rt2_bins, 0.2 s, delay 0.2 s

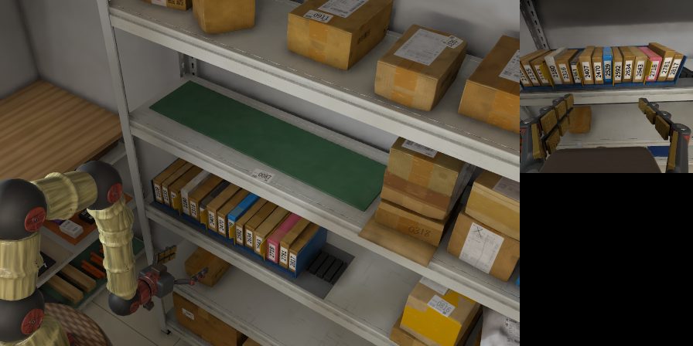R 575 41 98, 94 2 -35, 2 -100 0, 115. Base. Camera -233 -797 1483, 61 43 -67, 58 -81 0

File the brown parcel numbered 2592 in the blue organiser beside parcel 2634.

1 128 128 128 128 128 128 33 128 128 128
